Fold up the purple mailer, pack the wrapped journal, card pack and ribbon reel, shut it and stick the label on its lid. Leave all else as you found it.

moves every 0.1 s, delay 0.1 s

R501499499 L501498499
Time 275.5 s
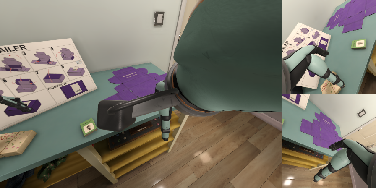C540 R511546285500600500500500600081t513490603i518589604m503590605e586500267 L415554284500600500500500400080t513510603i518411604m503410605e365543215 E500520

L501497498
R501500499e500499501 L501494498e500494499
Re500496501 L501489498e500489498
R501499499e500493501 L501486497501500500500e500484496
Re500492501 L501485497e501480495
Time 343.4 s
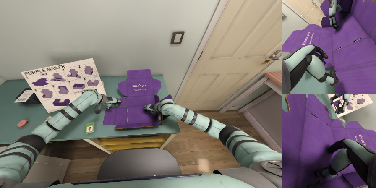C551 R516655331505599509419499558065t512500604i517577605m503578605e596607277 L451647339503600501415503448023t513486591i514438591m505464562e392601266 E497549

L477510516499498498500t500502500m500500501
L485509523497499497500
L492508529495500496500
L497507532494500496500
Ri501501500 L501505530494500497500
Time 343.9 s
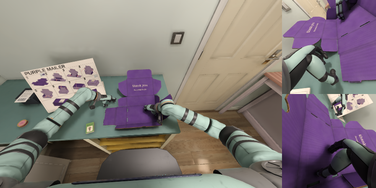C551 R516655331505599509419499558065t512500604i517577605m503578605e596607277 L442652351510599495416506446024t513486591i513435591m506464562e399600276 E497549

L503502518
R502507499 L502499505499500500500
hold
hold
L511500501
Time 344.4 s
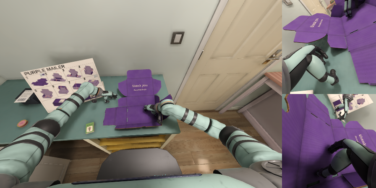C551 R516655331505599509419499558065t512500604i517578605m503578605e596607277 L443653357512599491416505446024t513486591i513434591m506464562e403598281 E497549

L523500503
L527499503
L525498501501500501500
L517494489504498503500
L507489476507495505500
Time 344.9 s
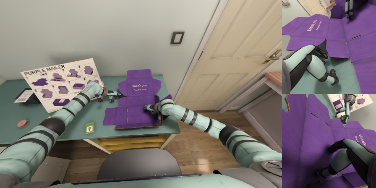C551 R516655331505599509419499558065t513500604i517578605m503578605e596607277 L454653358511599492416505446024t513486591i513435591m506464562e405600281 E497549

L503487469507494505500
L503488470506494504500e480507471
L506491473503491502500
L510492477501487500500i500501501
L515492481500486500500
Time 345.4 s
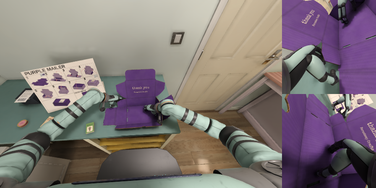C551 R516655331505599509419499558065t512500604i517578605m503578605e596607277 L457648343504600504425505434025t513486591i513434591m506464562e396604266 E497549

L519492484500486500500
L523492488500486500500
L525494492499486500500
L526496497499486500500
L526498502500487500500
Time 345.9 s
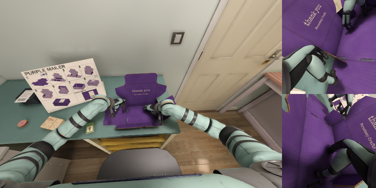C551 R516655331505599509419499558065t512500604i517578605m503578605e596607277 L468644336503600504447505416024t513487591i513436592m506464562e404612263 E497549

L524500505500488500500i500498500
L519501504500490501500i500498499
L510502487500495501500
L500502469
L485499469500500500500
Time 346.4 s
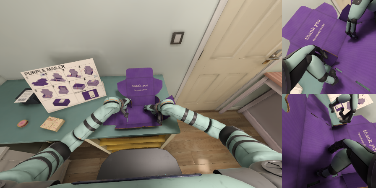C551 R516655331505599509419499558065t513500604i517578605m503578605e595607277 L476645333502600505462506408025t513486591i513434591m506464562e412618259 E497549

L474497478
L470497487
L471497492500501500500
L471498487503506498500
L473501479506511497500i500501501
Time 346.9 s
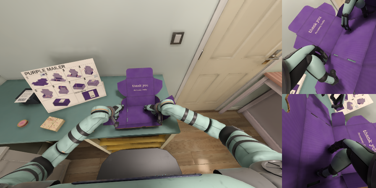C551 R516655331505599509419499558065t512501604i517578605m503578605e596607277 L462643323503600507460507409025t513486591i513434591m506464562e397614247 E497549

L484508472506510497500
L497515468504507498500i500501500
L507518467502506499500
L513517470502505499500
L525510484
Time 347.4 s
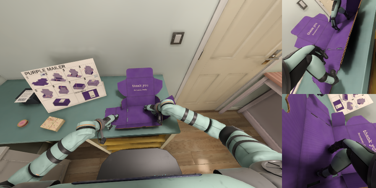C551 R516655332506599509419499558065t512501604i517578605m503578605e596607278 L459650306509599514447517417024t513487591i513435591m506464562e390611228 E497549

L533501500500501499500
L524489515501503499500
L509481524502506498500
L503484525502508498500
L503489522501509499500
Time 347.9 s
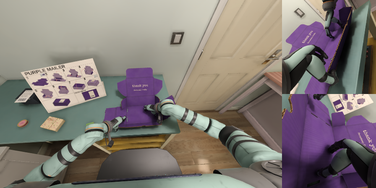C551 R516655331506599509419499558065t512501604i517578605m503578605e596607278 L469647311512598517441521422025t513487591i513435591m506464562e394614239 E497549

L507491520500509500500
L511492518500509500500t500499499
L515494515500509500500
L519495512499509500500
L521496508499509500500t501499499
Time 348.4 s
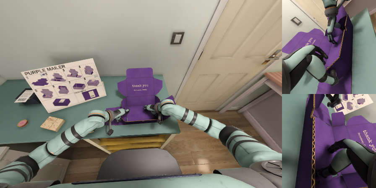C551 R516655331506599509419499558065t512500604i517578605m503578605e596607277 L475643320515598515429521433025t513487591i513435591m506464562e394609255 E497549

L521497504500509500500
L520498501500508500500
L518500498500507500500
L515501496500506500500
L511500498500504500500
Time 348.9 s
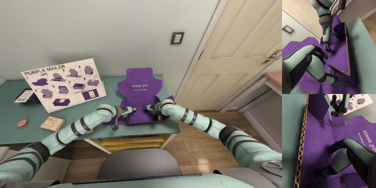C551 R516655331505599509419499558065t512500604i517578605m503578605e596607277 L485643321517598512419521445024t513487590i513435591m506464562e399609263 E497549

L502497516500497500500t501500500
L489493532500489500500
L471493528500484500500t501500500
L458494516500483500500
L470495506500489500500
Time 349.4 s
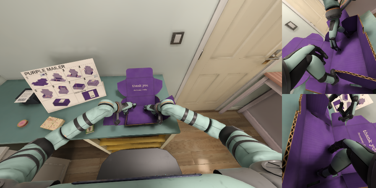C551 R516655331505599509419499558065t513500604i517578605m503578605e596607277 L478641330515598514429521433025t514487590i513435591m506464562e396608262 E497549

L489498501
hold
hold
Lt499500500
hold
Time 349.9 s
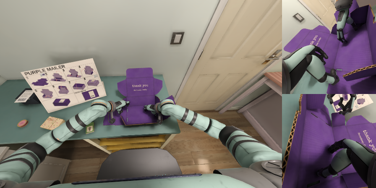C551 R516655331505599509419499558065t512500604i517578605m503578605e596607277 L473640331514598515433521429024t515487590i513435591m506464562e395607261 E497549

L490499499500502501500e493496496
L471501495499504502500
L458503493497506502500
L455503493497506502500
L456507494497506503500
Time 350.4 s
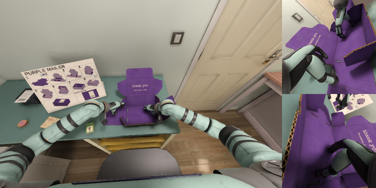C551 R516655331506599509419499558065t512500604i517578605m503578605e596607277 L459641329512598512428517433024t514487590i513435591m506464562e383597257 E497549

L459516494497507503500
L464525496497507503500
L469531498497507504500e497498497
L479529500498506503500
L492521500
